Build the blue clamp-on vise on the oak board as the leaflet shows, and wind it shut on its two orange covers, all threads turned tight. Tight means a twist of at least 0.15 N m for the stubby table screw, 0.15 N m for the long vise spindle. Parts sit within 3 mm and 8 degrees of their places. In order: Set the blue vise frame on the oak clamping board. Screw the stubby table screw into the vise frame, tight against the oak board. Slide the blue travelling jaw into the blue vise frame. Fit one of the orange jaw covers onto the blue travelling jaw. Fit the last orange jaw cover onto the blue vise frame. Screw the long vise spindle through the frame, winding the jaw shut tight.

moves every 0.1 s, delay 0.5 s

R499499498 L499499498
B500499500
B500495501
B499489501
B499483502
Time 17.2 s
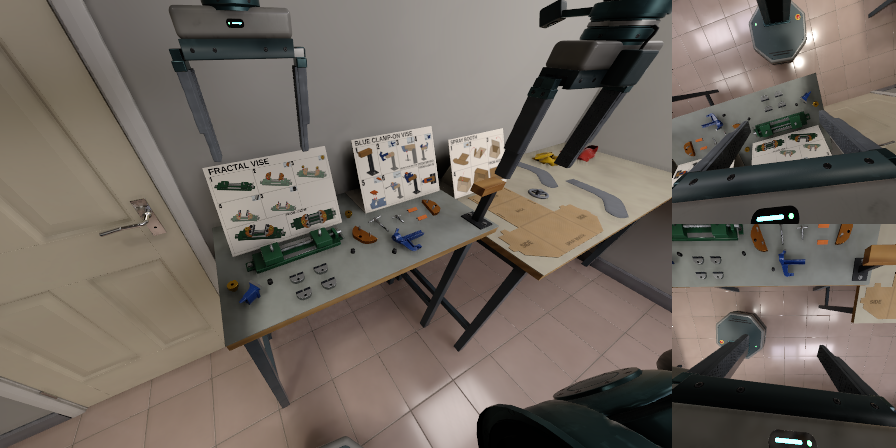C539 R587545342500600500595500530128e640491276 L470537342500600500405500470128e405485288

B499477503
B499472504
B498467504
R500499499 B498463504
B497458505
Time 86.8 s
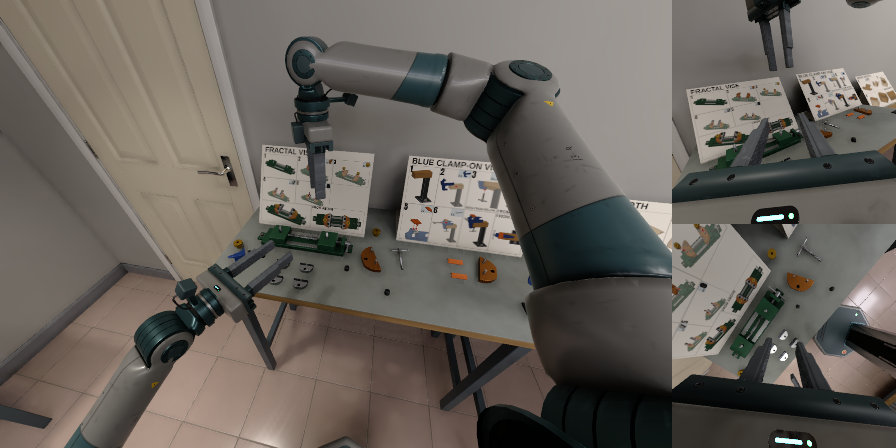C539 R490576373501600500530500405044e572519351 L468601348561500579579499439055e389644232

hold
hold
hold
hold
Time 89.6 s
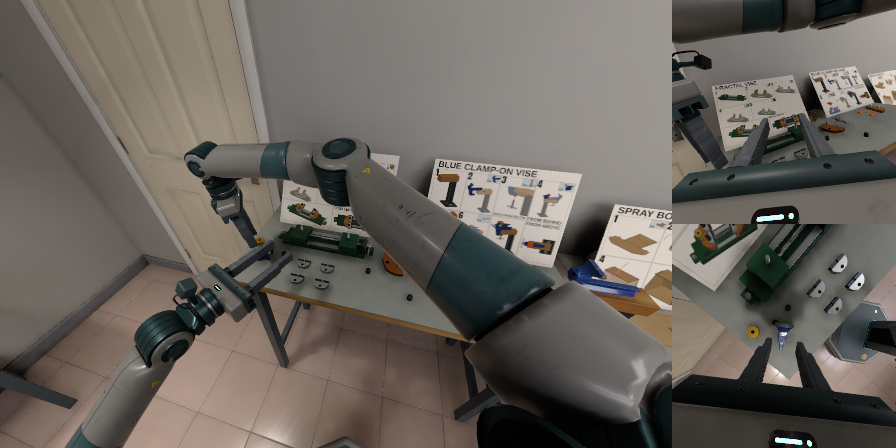C539 R436623377517598504532498405044e503547342 L467601348561500580580499439055e388644233

R504510499501499500500
R506521499
R508534499501498501500
R508539500
R508539500
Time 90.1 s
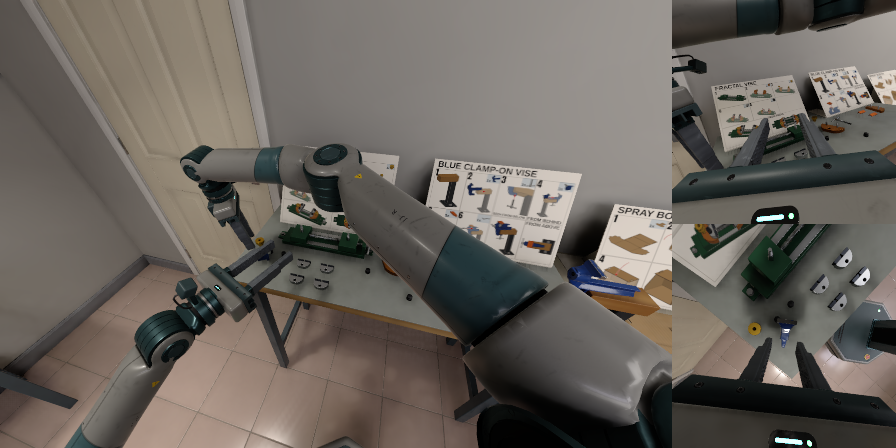C539 R434624378517598505532499405044e501548342 L467601348561500579579499439055e388644233

R507535501500500500500
R506525501
R504515500
R503507500e498503498
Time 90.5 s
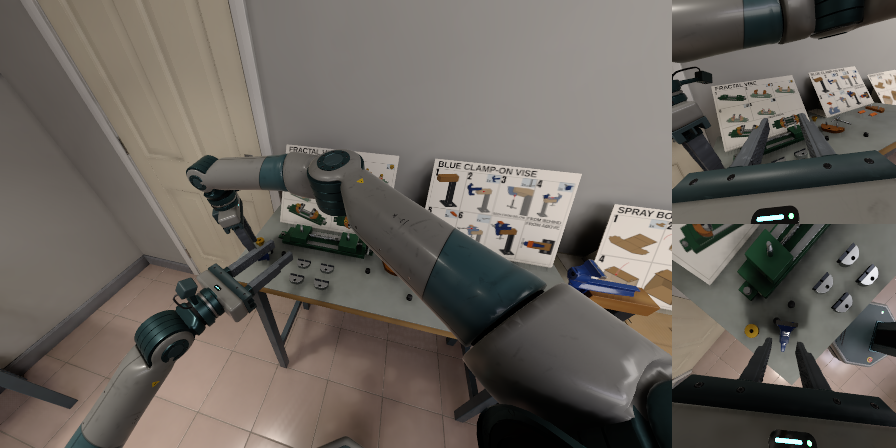C539 R436633378517598506534500406044e504553343 L467601348561500579579499439055e388644233

R502502499
hold
R501499499500500500460
R501499499500500500460
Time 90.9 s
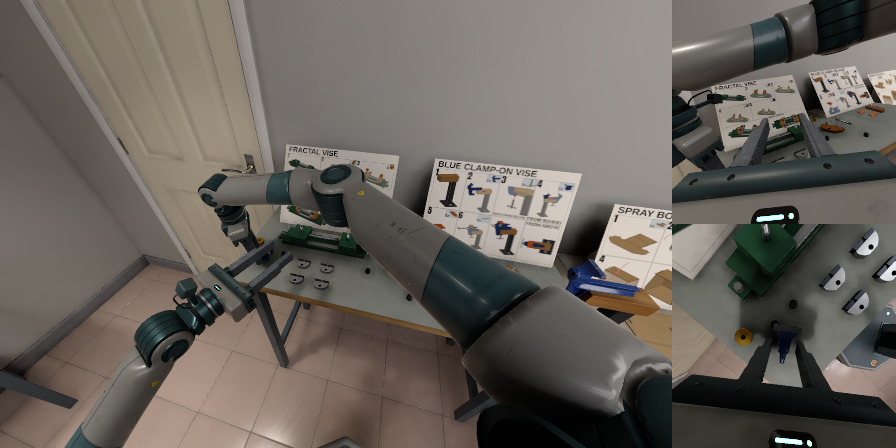C539 R437643378517598506534500406044e504559343 L467601348561500579579499439055e388644233

R502499499500500500469
hold
R502498499
R501493499
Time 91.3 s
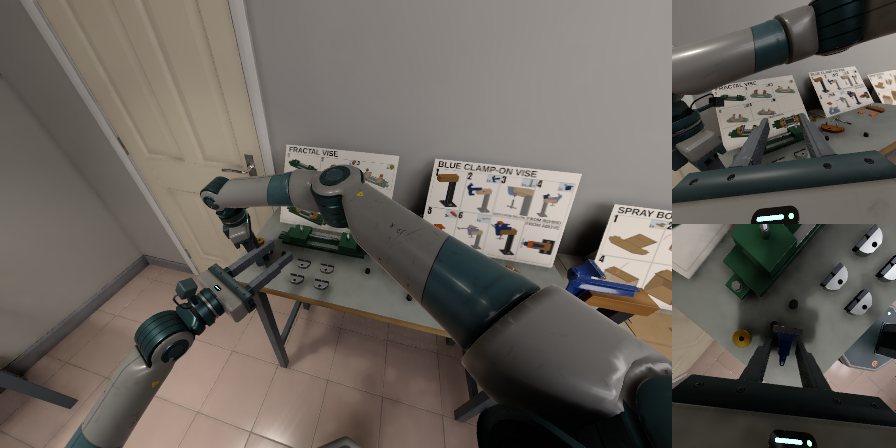C539 R438644378517598506534500406031e504559343 L467601348561500579579500439055e388644233

R500486498
R497470498
R495456497
R494444497
R495439496
R498436497e496465495
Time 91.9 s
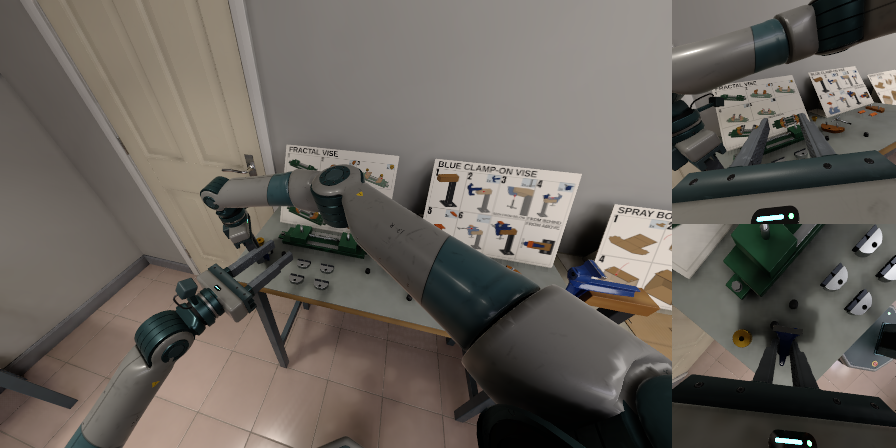C539 R438643378517598506534500406022e504558343 L467601348561500579579499439055e388644233

R500435498e496464494
R501434499e496464492
R502434499e494466491
R502435499e493467489
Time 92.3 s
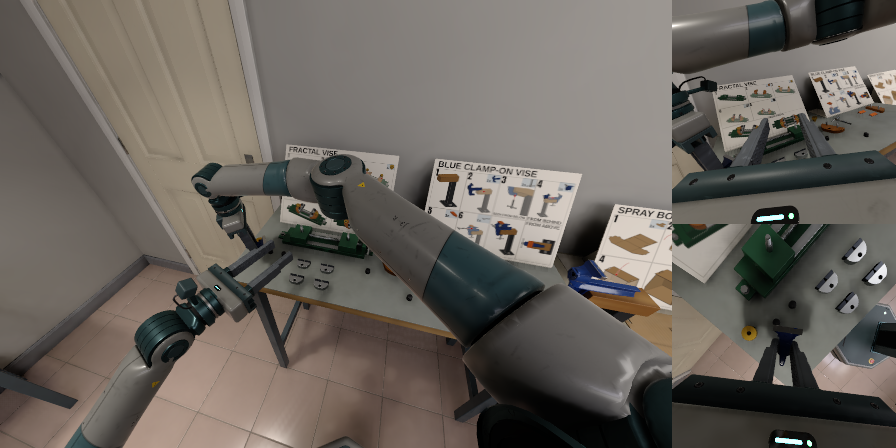C539 R436630378517598506534500406022e504550343 L467601348561500579579499439055e388644233

R501435498e491468486
R501435498
R502437498
R502446499
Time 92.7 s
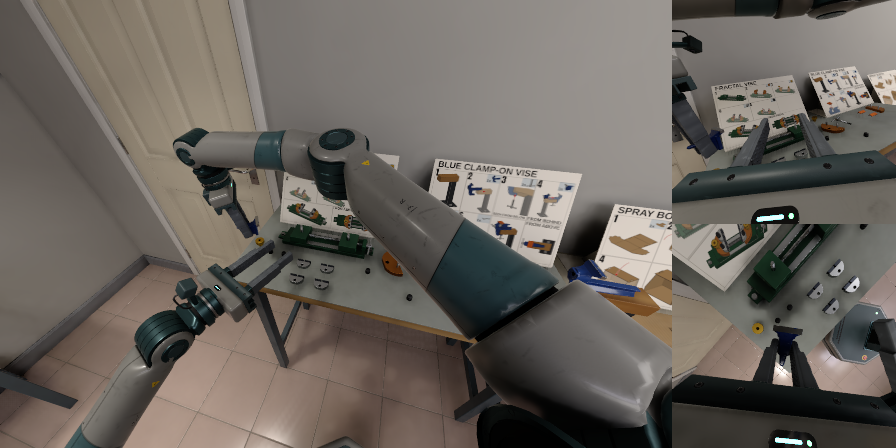C539 R435609377516598506534500406022e503537341 L467601348561500579579500439055e388644233

R502459499
R502475499
hold
hold
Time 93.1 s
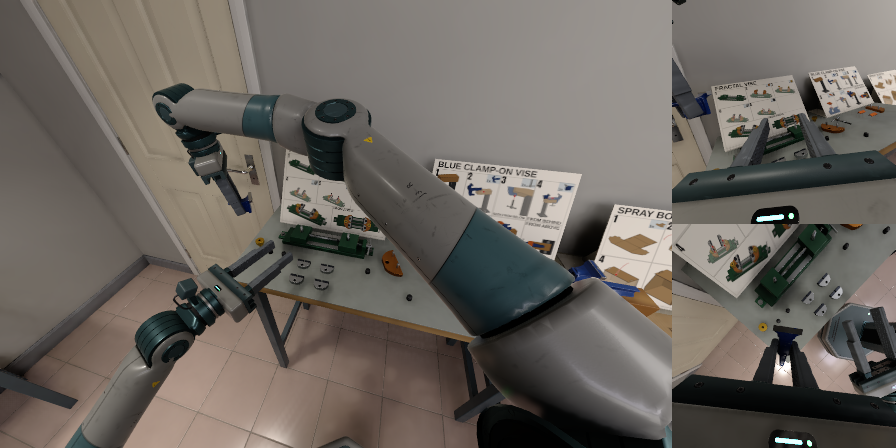C539 R435588377517598506534500406022e501527337 L467601348561500579579499439055e388644233

hold
hold
hold
hold
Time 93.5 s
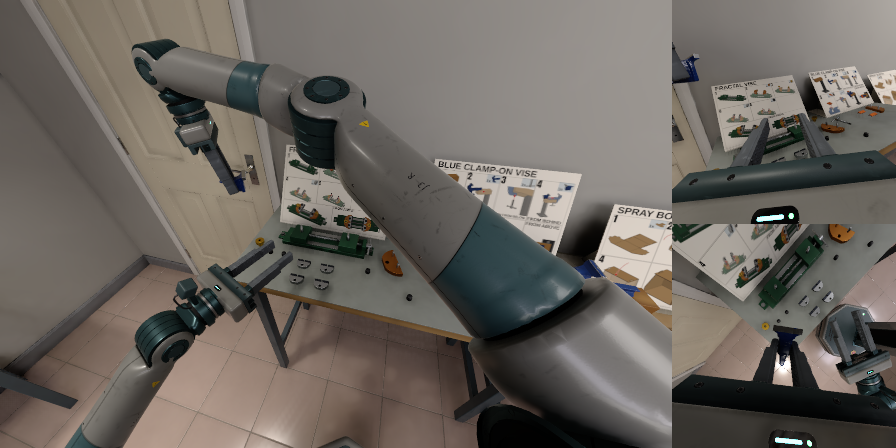C539 R435575378517598506534500406022e498522334 L467601348561500579579499439055e388644233

R503499498
hold
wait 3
B499498497
B494491490
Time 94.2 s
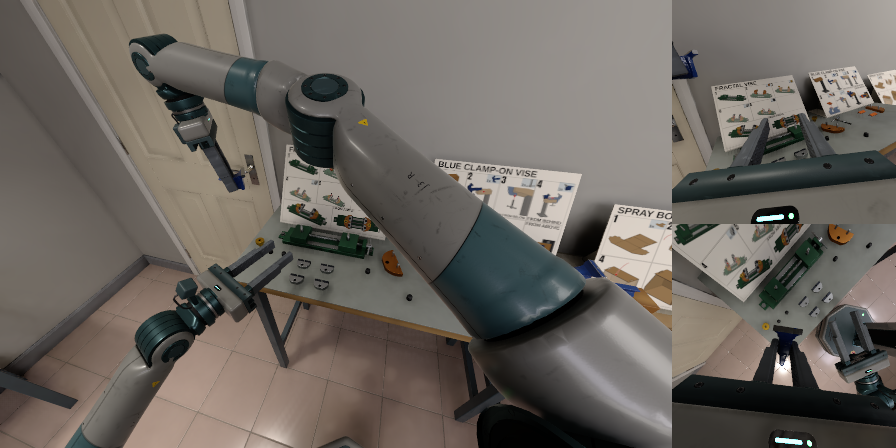C539 R435574377517598506534500406022e498522334 L467601348561500579579499439055e388644233

B488482479
R507497498 B481472467
B475463456
B470456447
B466451441
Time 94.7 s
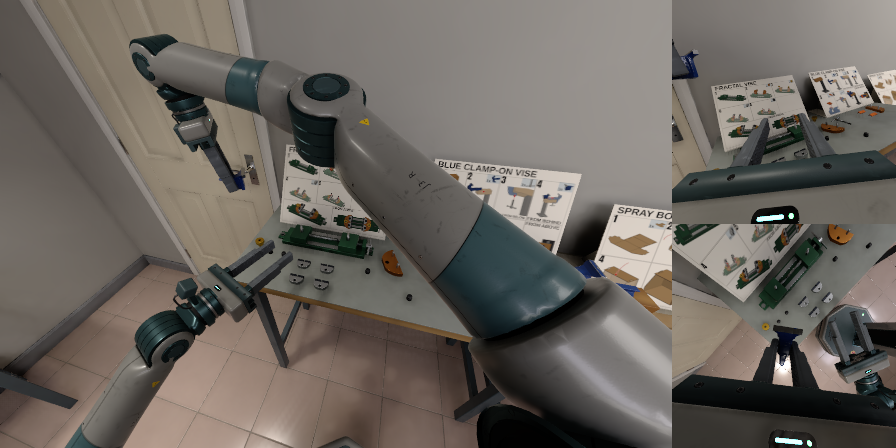C539 R435575377517598506534500406022e501522334 L468601348561500579579499439055e389644233

B463447436
B460445433
B460445431
B461446432
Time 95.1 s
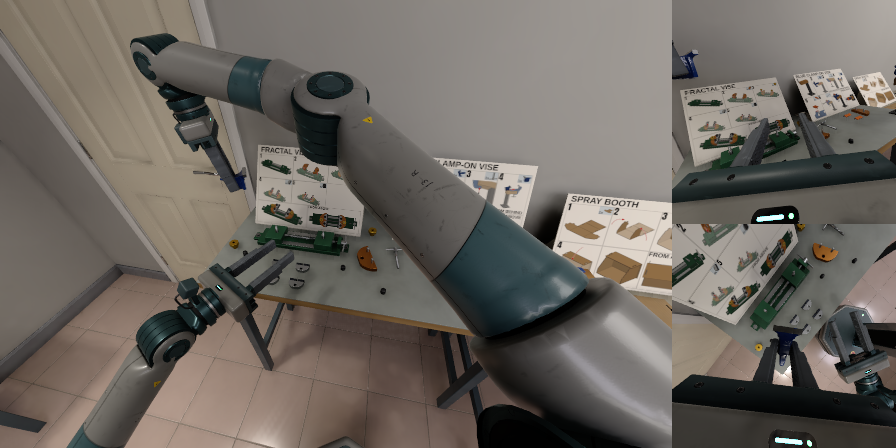C539 R436574377517598506534500406022e506521334 L469601348561500579579499439055e393644235

B463448436
B466452442
B471458449
B477466458
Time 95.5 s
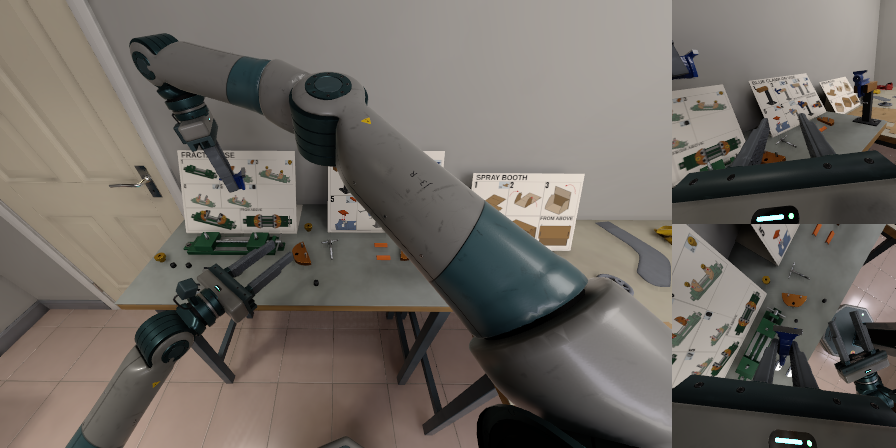C539 R435575377517598506534500406022e506522333 L468601348561500579579499439055e392644234

B483474468
B489484480
B495493491
hold
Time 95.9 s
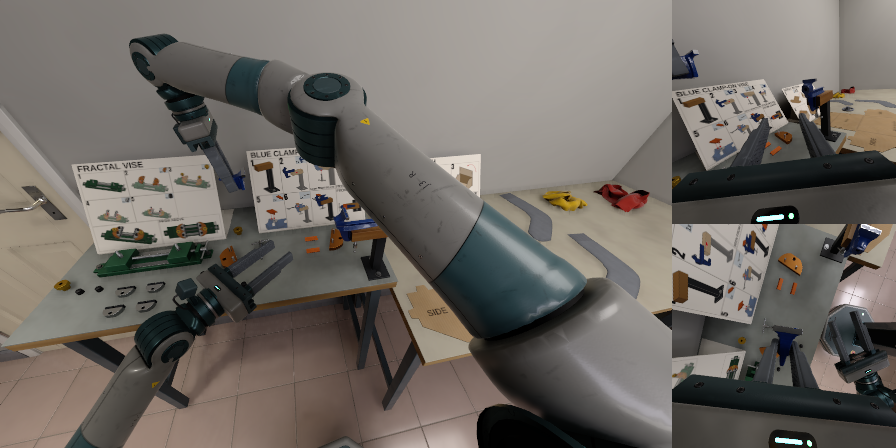C539 R435574377516599506534500406022e502522333 L467601348561500580580500439055e389644234

hold
hold
hold
hold
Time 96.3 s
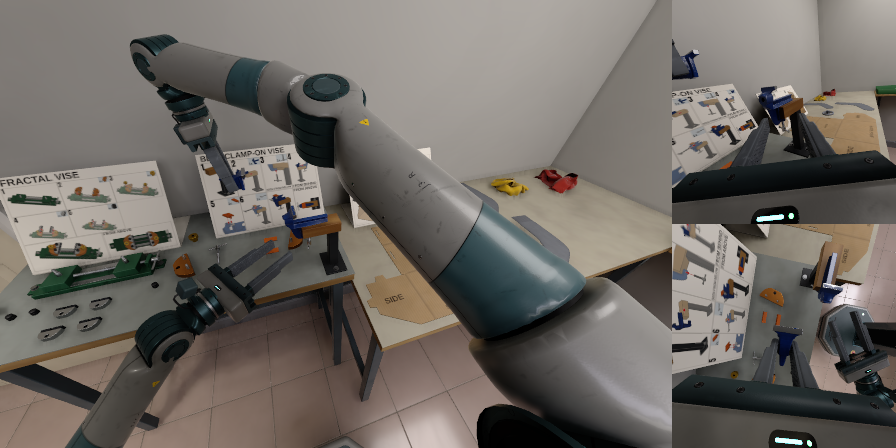C539 R434574378516599506534500406022e497522334 L467601348561500580580500439055e386644233

hold
hold
hold
R503499499501495500500 L501499499
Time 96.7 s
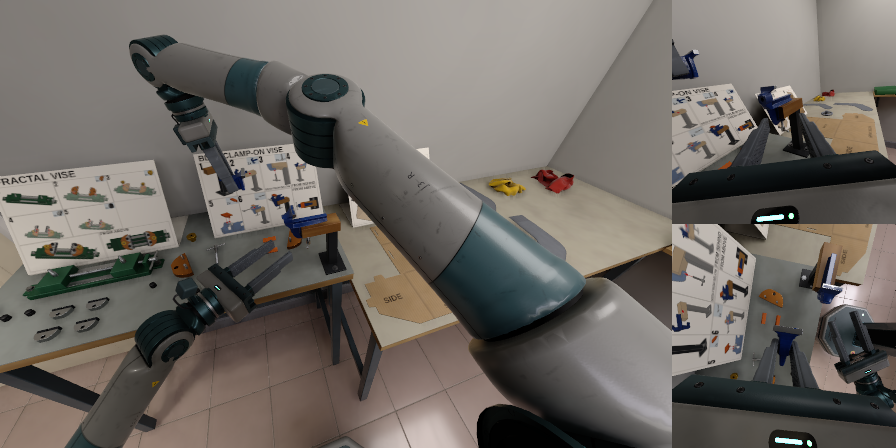C539 R435575377517598506534500406022e499522334 L467601348561500580579499439055e388644233

R506498500502489501500
R511498501503479502500
R516499503504470503500
R521499503505464503500
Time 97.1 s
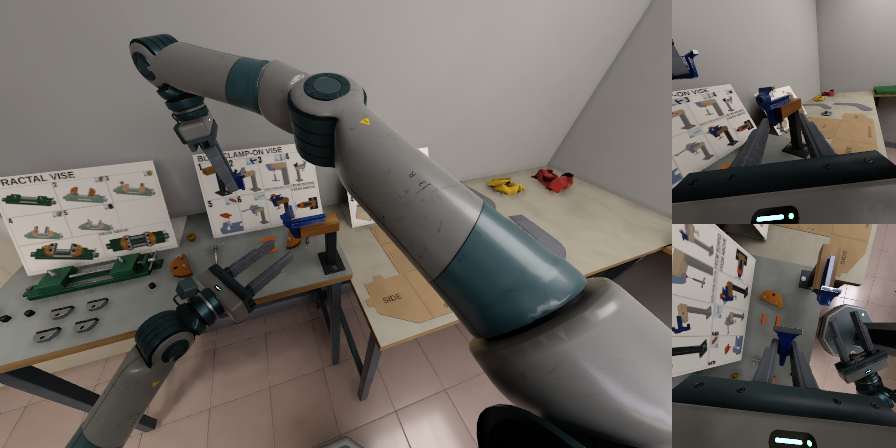C539 R435574377517598506534500406022e498522334 L467601348561500579579499439055e388644233

R525499504505461502500e555494523
R531499503505459500500e556495521
R536500503505459499500e557498520
R541500503504459497500e559499517
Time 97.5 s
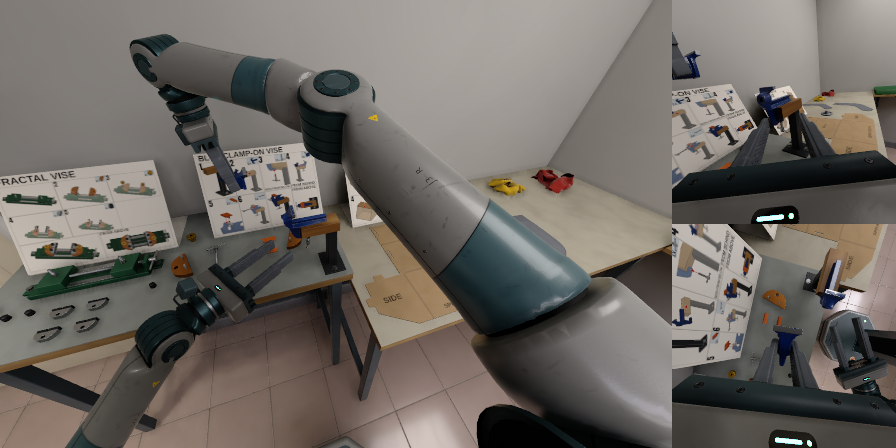C539 R437575378515598511547503412022e507520339 L468601348561500579579499439055e388644233

R544501504504459496500
R548501504504459495500
R550502503504459495500
R552503503503460494500
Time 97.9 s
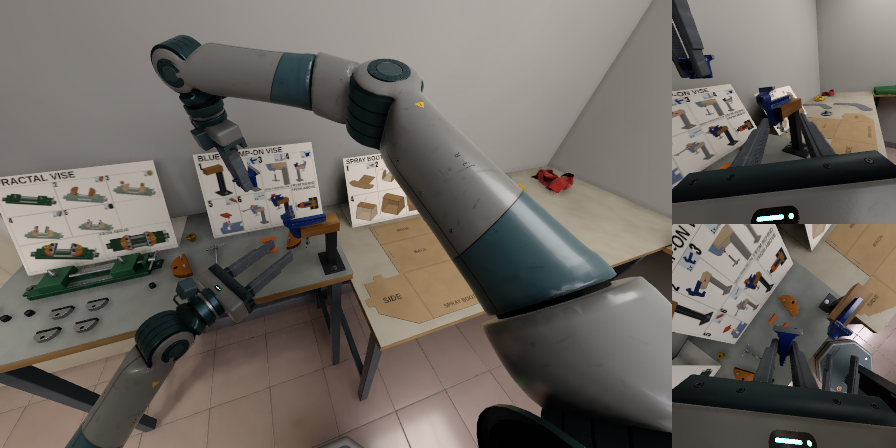C539 R444575379505598522581508442022e526518346 L467601348561500579579499439055e388644233

R553503503502460493500e561508504
R552504502502460492500
R551505501502459492500
R550507500501459492500
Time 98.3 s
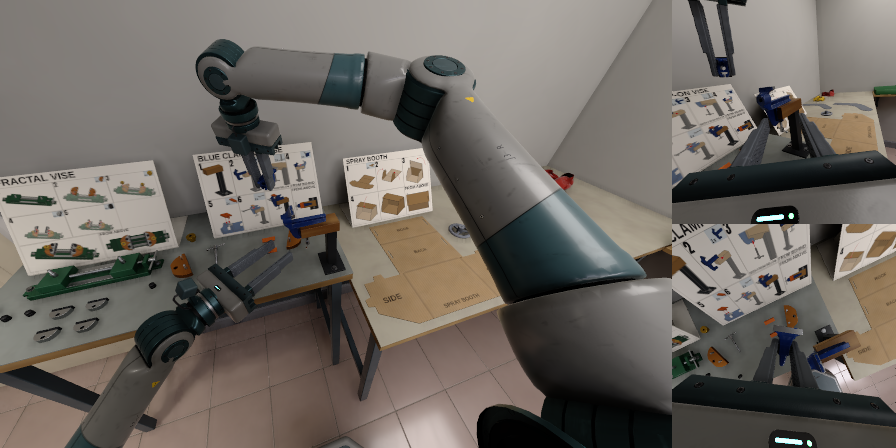C539 R458576381498596527599507486022e547519351 L467601348561500579579499439055e387644233

R548508500500459493500
R545509499500459493500
R542511498499459493500e542515494
R538512497499459493500
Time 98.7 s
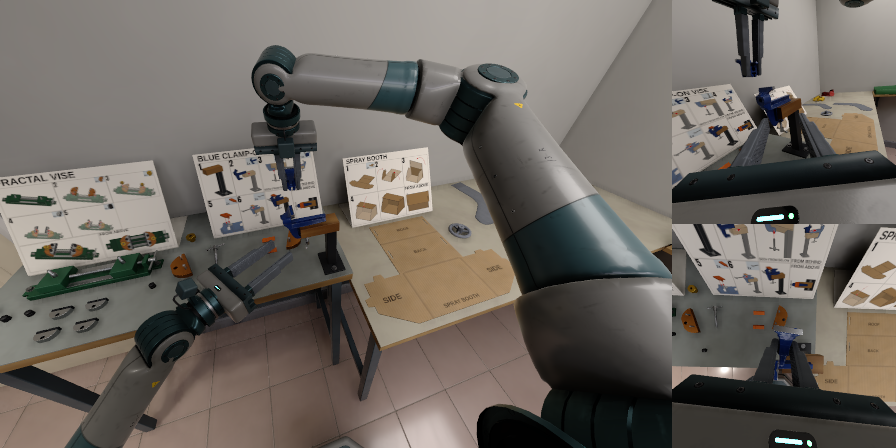C539 R475577382492596528595499531022e567522352 L467601348561500579579500439055e387644233

R533513496498459494500
R527515494497459495500
R521516494496459495500
R514518492495461496500
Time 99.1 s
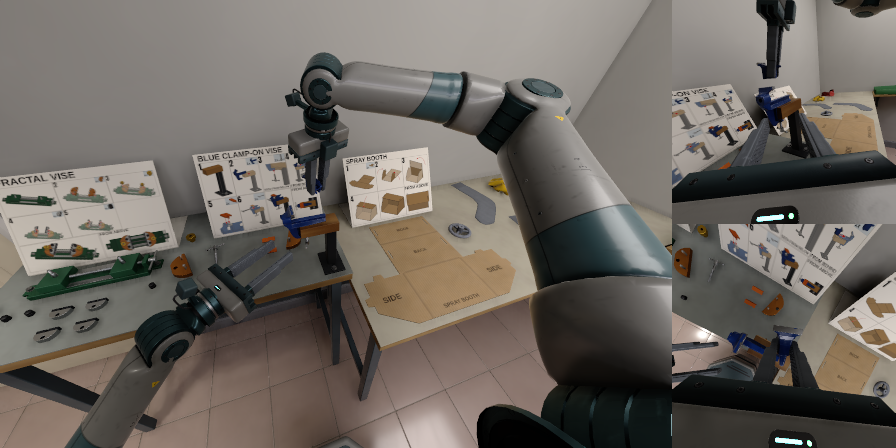C539 R490580383487596523570492571022e584527351 L467601348561500579579500439055e387644233

R508518492495463497500e502515502
R501518491495466499500e496515504
R497516491495469500500e492513505
R495513492496476500500e491511505
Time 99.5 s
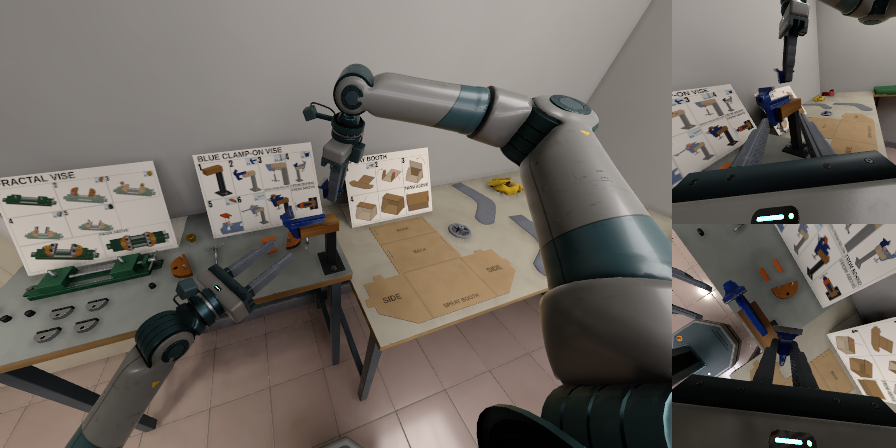C539 R501585382485598514530491595022e593533349 L467601348561500579579500439055e387644233

R495509493497483500500
R497504496498490500500
R498502497499494500500
hold
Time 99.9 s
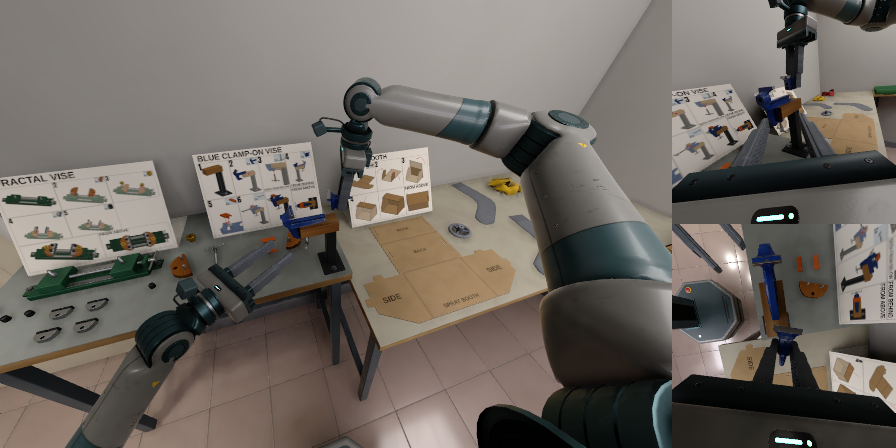C539 R504592380484599502488497599022e593538350 L467601348561500579579500439055e387644233

R500499498500498500500
hold
hold
hold
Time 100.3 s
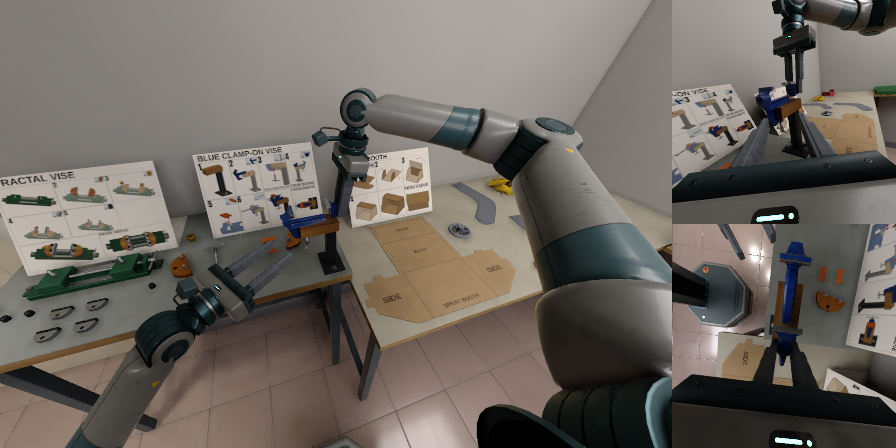C539 R502595378485599495469500595022e591540351 L467601348561500580580500439055e387644233

hold
hold
R499499499
R498498499
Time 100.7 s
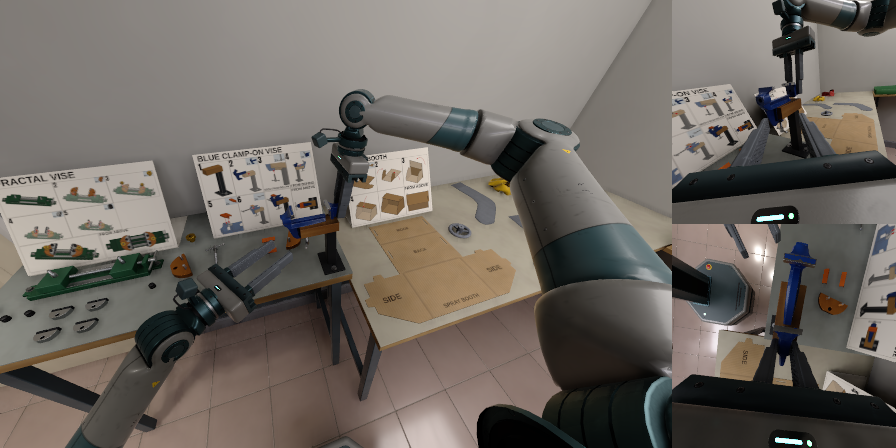C539 R502596378485599494467501594022e591540351 L467601348561500579579500439055e387644233

hold
R499498499
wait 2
R498498498500500501500
R496498498
R494498497500501502500
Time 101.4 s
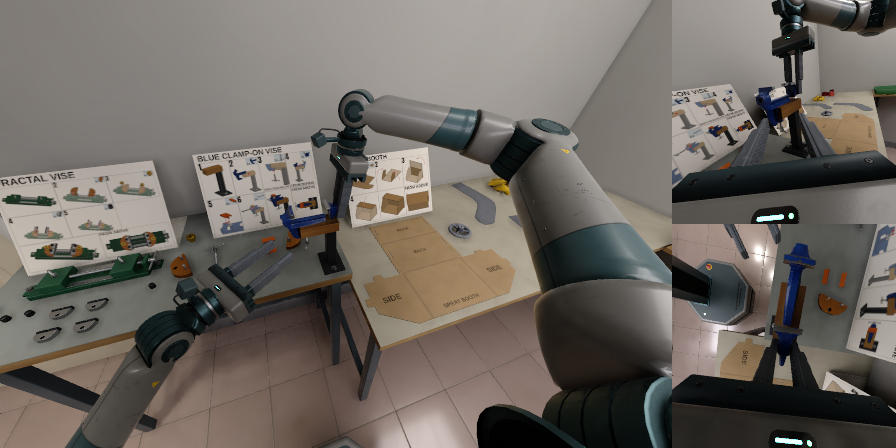C539 R502595378485599494467501594022e591540351 L467601348561500579579500439055e387644233

R493498496
R494498496
R496498497
R497498498
R498498500
R498498499
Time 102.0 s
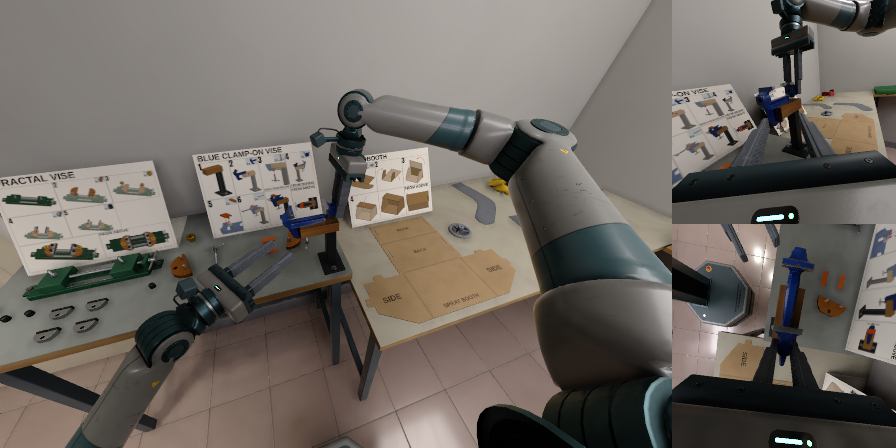C539 R500595378484598494467500595022e590540351 L467601348561500579579500439055e387644233

R499497498
R500498496
hold
R500500496
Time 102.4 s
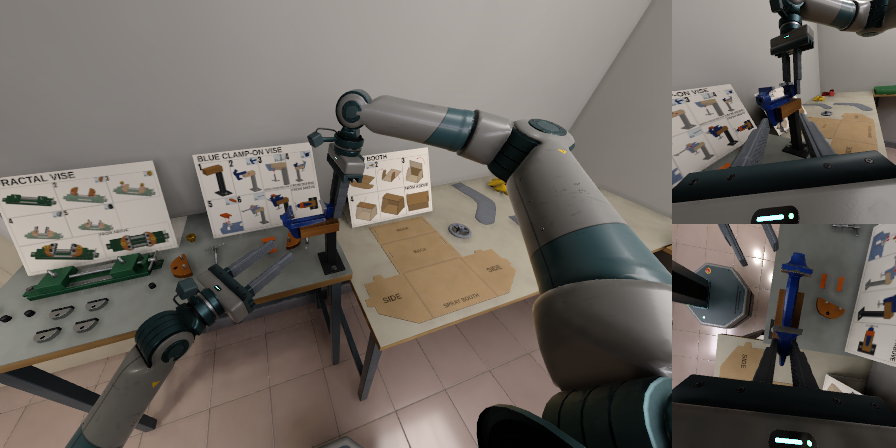C539 R499595377484598494467500595022e589540352 L467601348561500579579500439055e387644233

R500502498
R499502500
R499500502
R499498502
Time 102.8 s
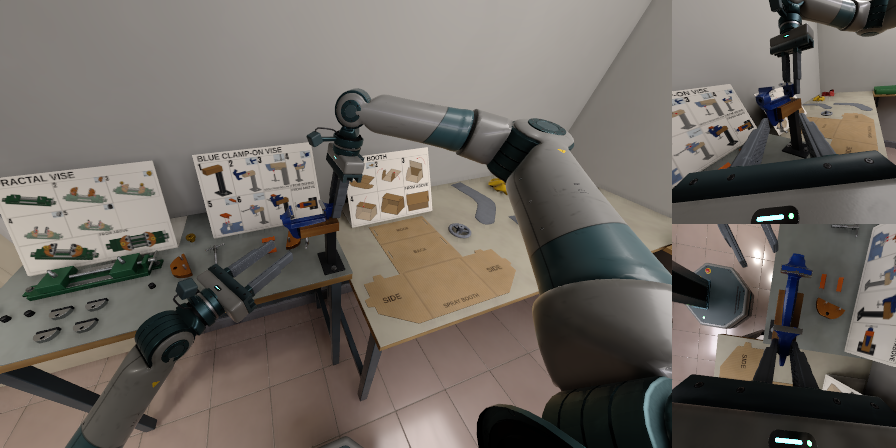C539 R499595377483598494468500595022e589540352 L467601348561500579579500439055e387644233

R499496501
R500496499
R501496497
R501499496
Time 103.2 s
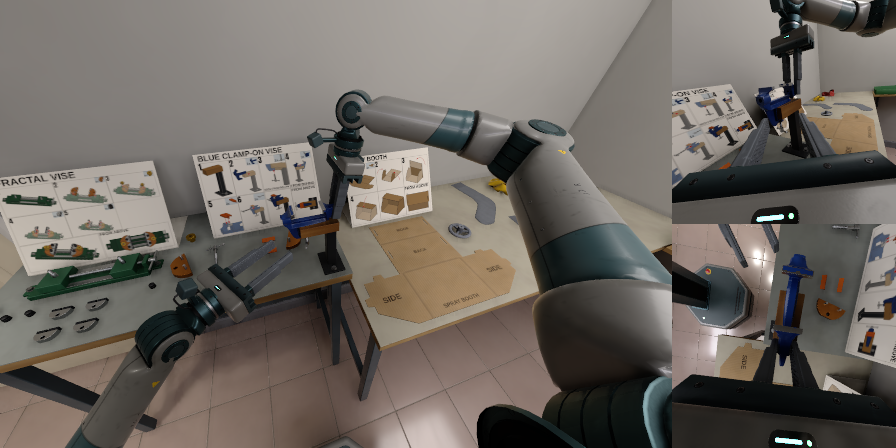C539 R499595377483598494467500595022e589541352 L467601348561500579579500439055e387644233

R501501496
R499501498
R498499499
hold
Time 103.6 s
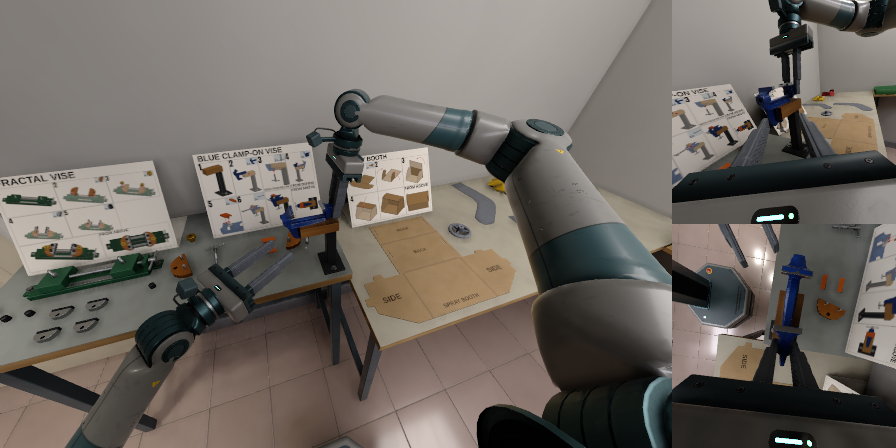C539 R499595377484598494467500595022e589540352 L467601348561500579579500439055e387644233

R498499499
hold
hold
hold
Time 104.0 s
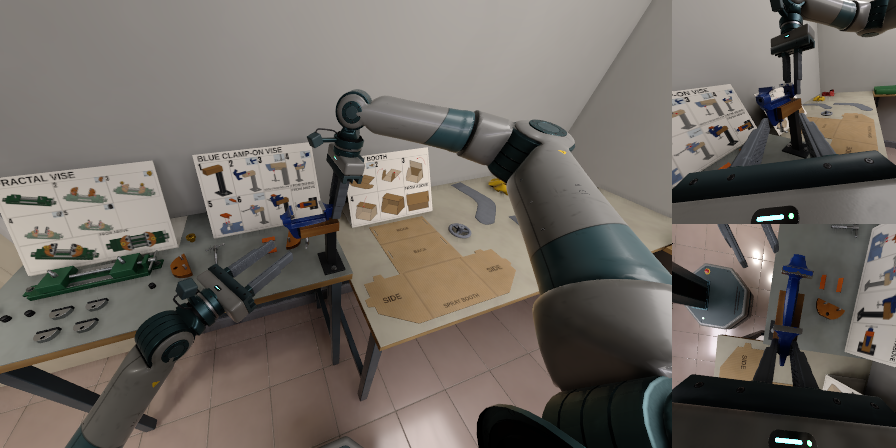C539 R499595377483598494468500595022e589541352 L467601348561500579579500439055e387644233

R497499498500500502500 L498501503501500507500
R494500497499500504500 L496504508502499515500
R490500496 L493508515503499527500
R486499495499500503500 L491511520504500536503
R484499494e489498503 L488513523504502542500
